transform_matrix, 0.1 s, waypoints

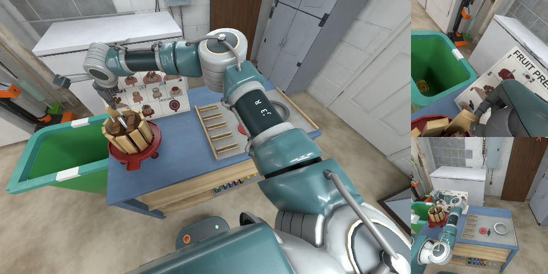R 638 201 210, -5 10 -99, 89 46 0, 0, tips 15 37 124, 16 58 125, 6 45 63, -10 43 56, -22 42 51. Base. Head -18 55. Camera 124 -23 590, 54 -18 -82, -32 -95 0
matrix: -0.462 0.886 -0.047 0.638 0.880 0.464 0.099 0.201 0.110 0.005 -0.994 0.210; gripper: 0.000; thumb: 0.015 0.037 0.124; index: 0.016 0.058 0.125; middle: 0.006 0.045 0.063; ring: -0.010 0.043 0.056; little: -0.022 0.042 0.051
base: 0.000 0.000 0.000
head: -0.322 0.962

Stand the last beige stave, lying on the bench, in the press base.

matrix: -0.476 0.878 -0.053 0.631 0.874 0.478 0.082 0.198 0.098 -0.008 -0.995 0.204; thumb: 0.018 0.062 0.113; index: 0.021 0.034 0.114; middle: 0.006 0.044 0.064; ring: -0.010 0.044 0.055; little: -0.021 0.041 0.052
head: -0.304 0.955
